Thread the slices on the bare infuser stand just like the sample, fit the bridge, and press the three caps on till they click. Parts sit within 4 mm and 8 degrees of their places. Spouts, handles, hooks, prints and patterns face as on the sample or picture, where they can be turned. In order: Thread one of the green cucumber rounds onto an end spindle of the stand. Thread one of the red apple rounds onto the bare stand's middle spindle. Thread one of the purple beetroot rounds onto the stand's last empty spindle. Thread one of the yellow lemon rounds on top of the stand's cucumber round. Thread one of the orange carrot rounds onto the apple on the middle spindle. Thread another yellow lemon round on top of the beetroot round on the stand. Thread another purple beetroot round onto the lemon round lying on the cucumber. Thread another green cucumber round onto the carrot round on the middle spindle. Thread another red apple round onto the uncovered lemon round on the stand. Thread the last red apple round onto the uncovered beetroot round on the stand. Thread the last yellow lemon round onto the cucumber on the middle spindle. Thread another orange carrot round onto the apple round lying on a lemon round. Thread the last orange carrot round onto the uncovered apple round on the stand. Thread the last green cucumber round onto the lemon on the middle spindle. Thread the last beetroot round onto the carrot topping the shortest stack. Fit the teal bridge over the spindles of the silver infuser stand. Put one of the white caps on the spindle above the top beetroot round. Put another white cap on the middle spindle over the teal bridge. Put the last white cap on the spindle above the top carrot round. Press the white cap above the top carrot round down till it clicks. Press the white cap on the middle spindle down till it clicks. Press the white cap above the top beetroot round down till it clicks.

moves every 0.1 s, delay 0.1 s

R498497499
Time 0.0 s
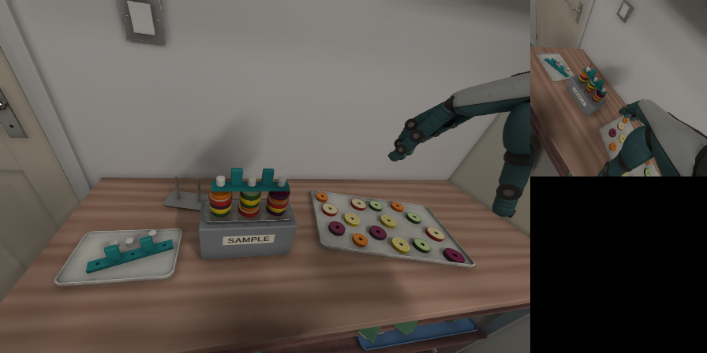C534 R559529301500600500449500586096t515488623i521606624m504606625r487607622l472604602e623533248

hold
Ri501500500r500489501l500498501
Ri502500500m501500500r500458494l502476507
Rm502500500r502436467l506446496
Rm502500500r503448447l507438468
Ri501500500r502476454l504461454
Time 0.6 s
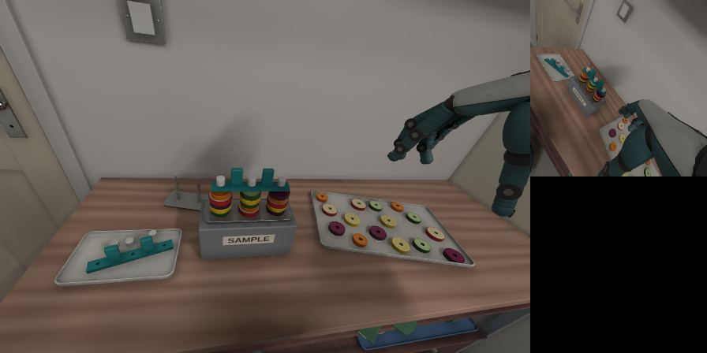C534 R559529301500600500449500586096t515488623i523605624m505606625r488564615l474579609e623533248

Rr501496475l502487462
Rr500500493l500501483
hold
R499495498r500500498l501500498e501502505
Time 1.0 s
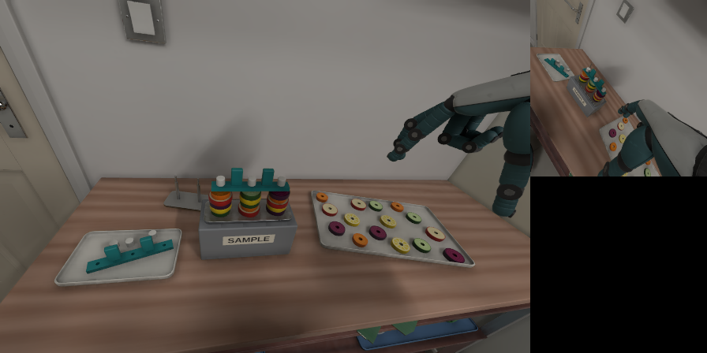C534 R559529301500600500449500586096t515488623i524605624m506606625r490540568l478539562e623533248

R499489497e502497505
R500481496501500500500e503489506
R499473496e503476499
R498467497e502463487
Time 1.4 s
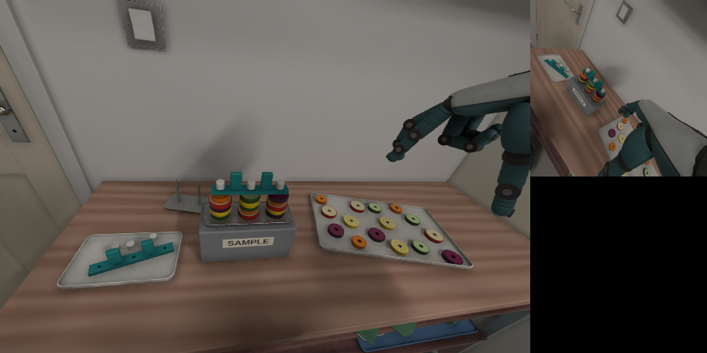C534 R558529302500600500449500586096t515488623i524605624m506606625r490540566l479539560e623533249

R498466498e502459485
R498468498e502465492
R497472500e504475503
R497473501e504475504
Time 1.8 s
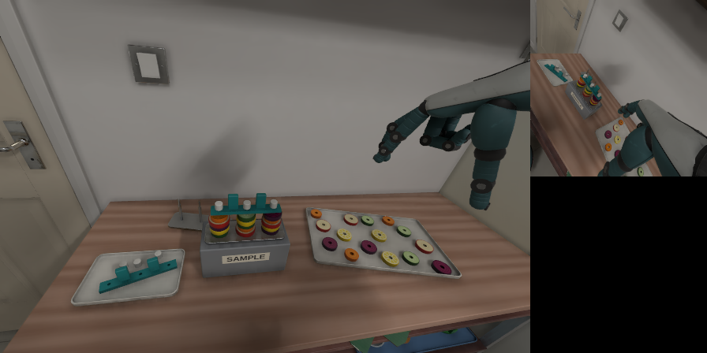C531 R555530307500600501448499586096t515488623i524605624m506606625r490540566l479539560e620530249

R497474501e504477506
R497473500e503475502
R497473499e503476503
R497474500e503475502
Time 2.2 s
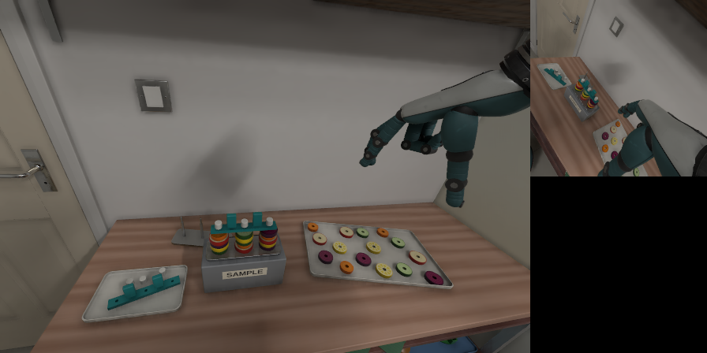C529 R551532313500600501448499585096t515488623i524605624m506606625r490540566l479539560e618531253

R497475501e502475502
R497477501e503478505
R496481501e505492520
R496488501499500500500e505503526
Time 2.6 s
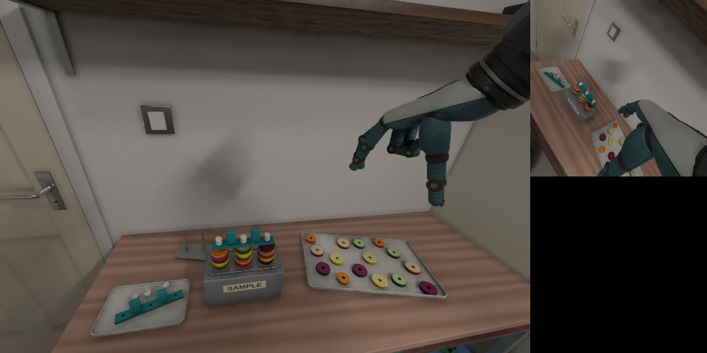C527 R549534317500600501448499585096t515488623i524605624m506606625r490540566l479539560e616530256

Re503507520
hold
hold
R498497499
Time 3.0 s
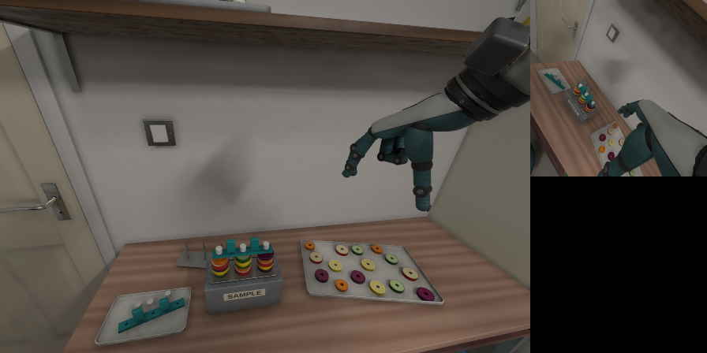C526 R547537319500600500448500585096t515488623i524605624m506606625r490540566l479539560e615535264

hold
R498497500 B500499499
B497495496
B494488492
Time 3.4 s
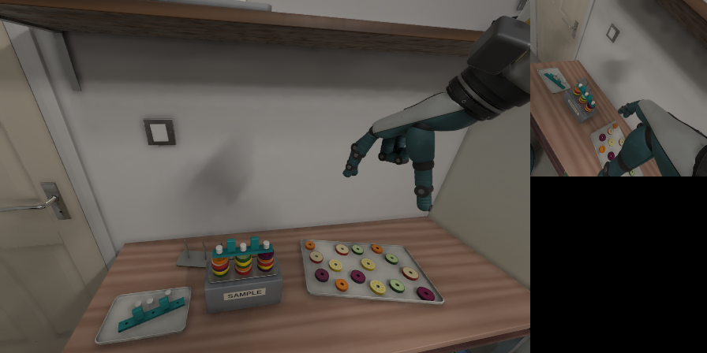C526 R547537319500600500448500585096t515488623i524605624m506606625r490540566l479539560e616535265

B493485490
B495487492
hold
hold
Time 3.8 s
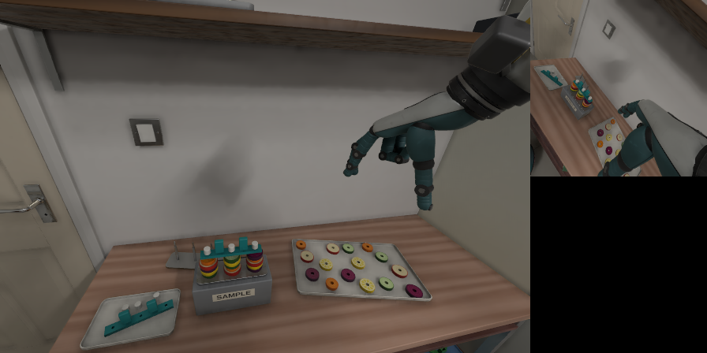C526 R547537319500600500448500585096t515488623i524605624m506606625r490540566l479539560e615536265

hold
hold
hold
hold
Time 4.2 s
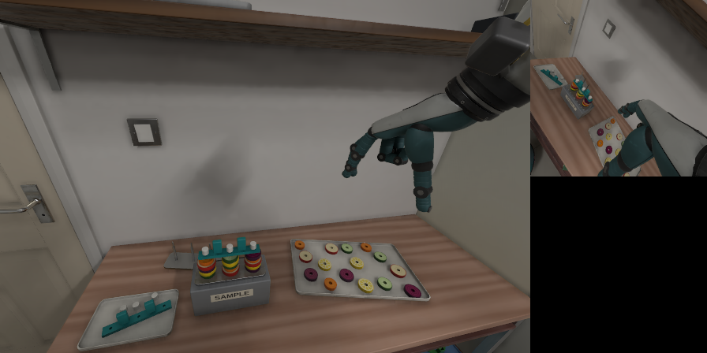C526 R547537319501600500448500585096t515488623i524605624m506606625r490540566l479539560e616535264

hold
hold
hold
hold
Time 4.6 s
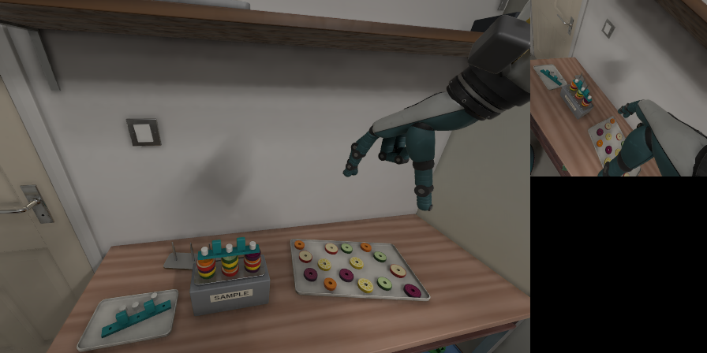C526 R547537319500600500448500585096t515488623i524605624m506606625r490540566l479539560e615535264

R497496501
R499495506500502501500
R501494512500504502500
R502492520501507504500
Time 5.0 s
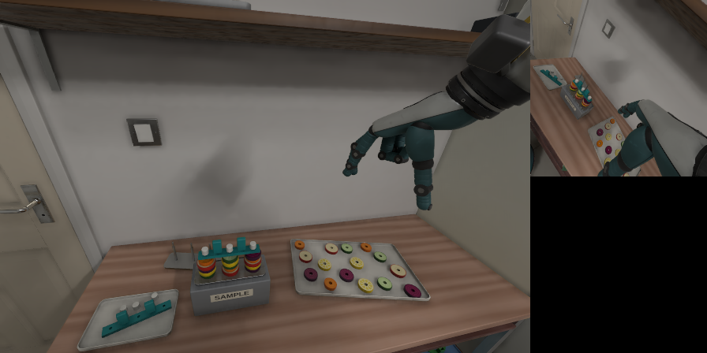C526 R547537319500600500448500585096t515488623i524605624m506606625r490540566l479539560e616535264

R504491528501509505500
R506491535501512507500
R509492541500515508500
R512494548500518509500
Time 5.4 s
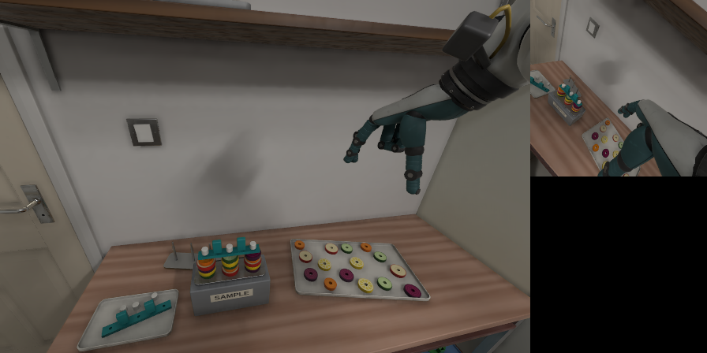C526 R550534329493600501458496591096t515488623i524605624m506606625r490540566l479539560e615538271

R516498553499522509500
R520503557499524510500
R524510561497527510500
R528520564496529510500
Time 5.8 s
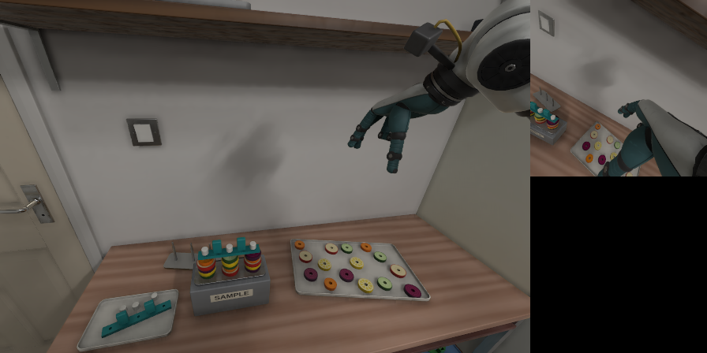C526 R556534349481598503485494599096t515488623i524605624m506606625r490540566l479539560e612544283

R532529564495532509500
R535540561494534509500e483540536
R539549557493536507500e482539530
R541560551492537505500e480544529
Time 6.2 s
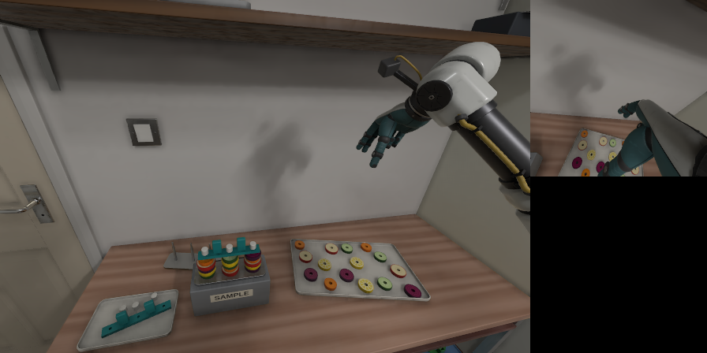C526 R567544372470595506525501597096t515488623i524605624m506606625r490540566l479539560e607553293

R542568542491537502500e482541521
R542574532490537500500
R542578522490536497500
R540579512490534495500
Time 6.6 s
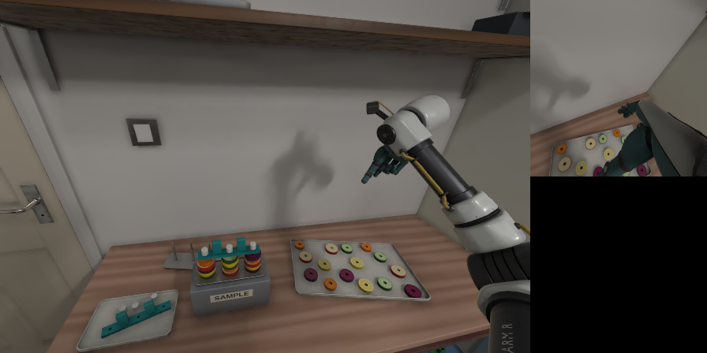C526 R583569390469594510566514574096t515488623i524605624m506606625r490540566l479539560e600569303

R538577502491532493500
R535572494491530491500
R532567488491527490500
R526559484492523490500
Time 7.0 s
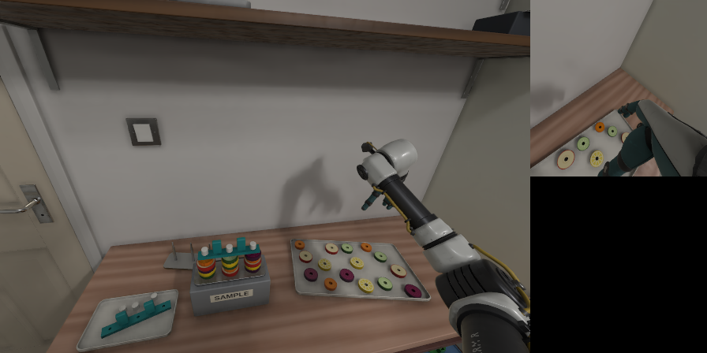C526 R597596393478597510589516543096t515488623i524605624m506606625r490540566l479539560e594583304

R522550482493519490500
R518541482494516491500
R514532484495512492500
R510524486496509494500
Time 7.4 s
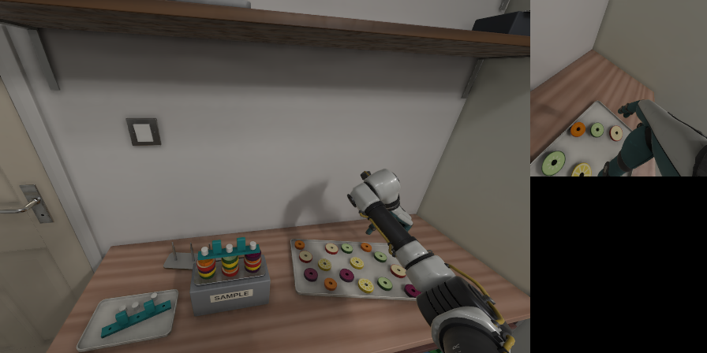C526 R608620387493600503599506511096t515488623i524605624m506606625r490540566l479539560e589594304

R506514490498506495500
R503506494
hold
hold
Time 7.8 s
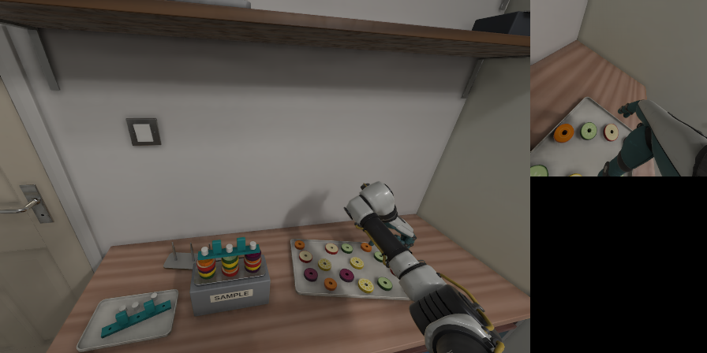C526 R612627383500600500600500502096t515488623i524605624m506606625r490540566l479539560e588598303

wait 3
R499497497
R499495497
R499495497
hold
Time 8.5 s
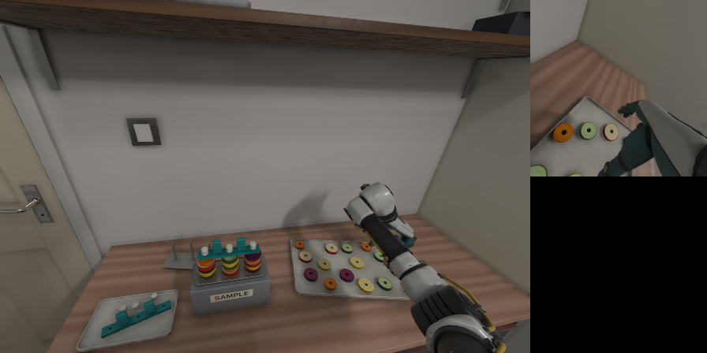C526 R612627383500600500600500502096t515488623i524605624m506606625r490540566l479539560e588597303

hold
hold
R502501503t500508501i500489501m500492500
R504504508500499500500t500512501i500485501m500488500
R507510515t500512501i500486500m500488500
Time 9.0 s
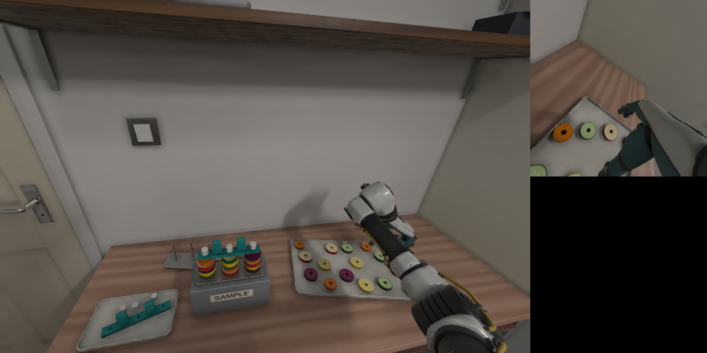C526 R612627384500600500600500502096t515489623i524603625m506605625r490540566l479539560e588597303

R509515518500498500500t500512500i500489500m500488500
R507521516500498500500t500512500i500489500m500488500
R505524511t500512500i500494500m500488500
R502521505t500505500i500495500m500495500
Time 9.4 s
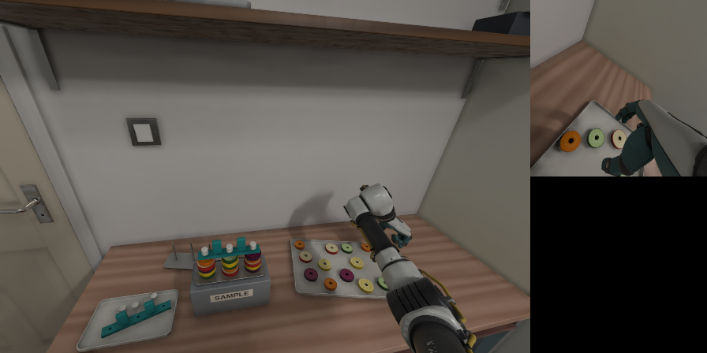C526 R615633390499600500600501504066t515505624i524585625m506589625r490540566l479539560e578599309

R501515501t500504500m500495500
R500507499t500503500i500497500m500498500l500500499
Rt501515498i499492499m500492498r500501498l500500498
Rt500505500i500497500m500497500r500501500l500500499
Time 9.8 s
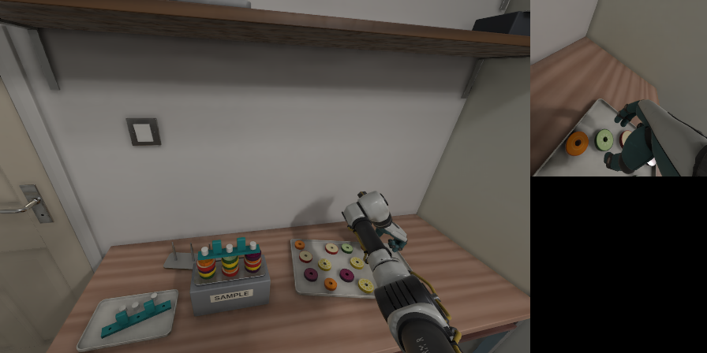C526 R616640392500600500600500504053t515512624i524580625m506581625r490540566l479539560e574600311

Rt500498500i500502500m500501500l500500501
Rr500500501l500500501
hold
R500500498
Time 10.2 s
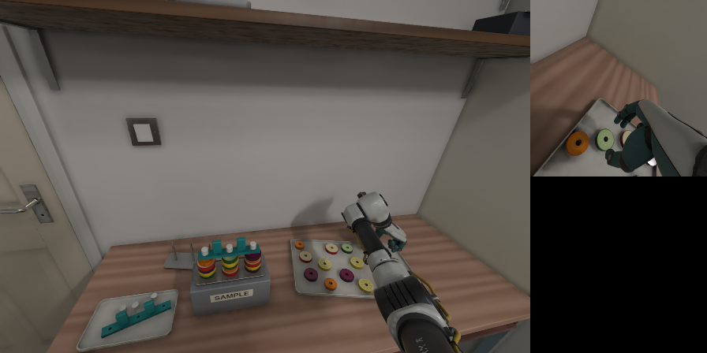C526 R616640392500600500600500504049t515516624i523579625m506579625r490540566l479539560e574600311

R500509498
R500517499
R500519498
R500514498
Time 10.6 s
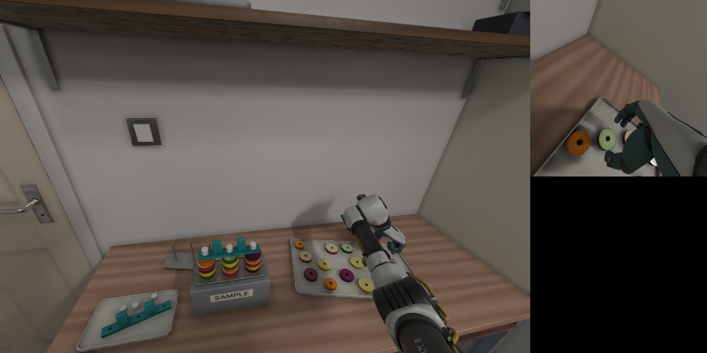C526 R616643392500600500600500504051t515514624i523580625m506580625r490540566l479539560e573601311

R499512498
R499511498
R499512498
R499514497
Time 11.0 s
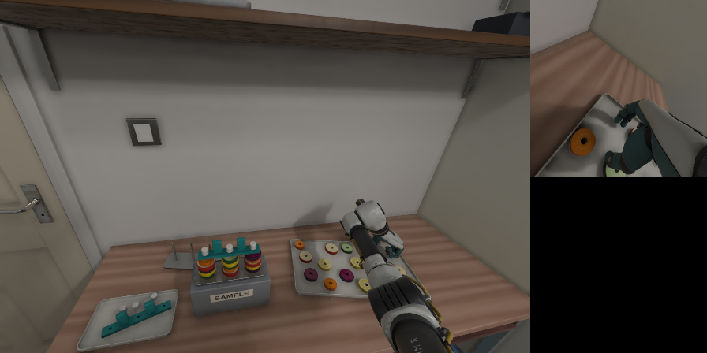C526 R616648393500600500600500504052t514514624i523580625m506580625r490540566l479539560e571602312

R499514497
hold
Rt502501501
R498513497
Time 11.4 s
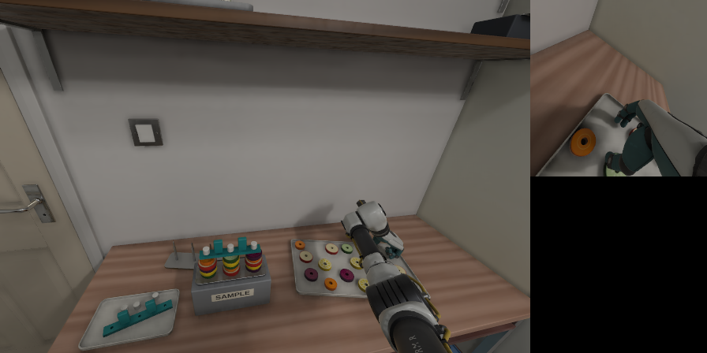C526 R617649394498600501600502504052t514513623i523580625m506580625r490540566l479539560e571601314

hold
R497508497t503502502
R497501497t503503502
R498494497
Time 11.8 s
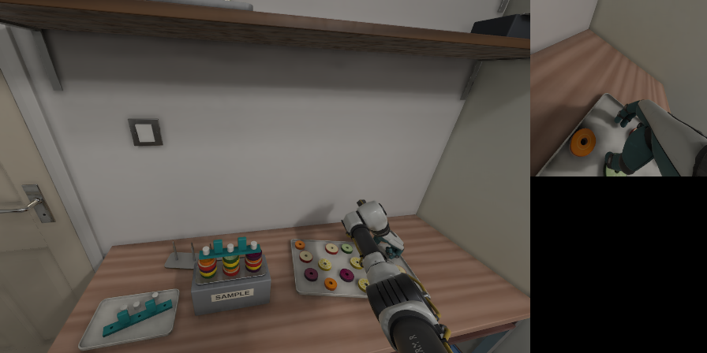C526 R617649394498600501600502504052t514513624i523580625m506580625r490540566l479539560e571601314

R498487498
R497482496500497498500t502501500
R493478493500492499500t500500499
R490482490500487499500t499499499
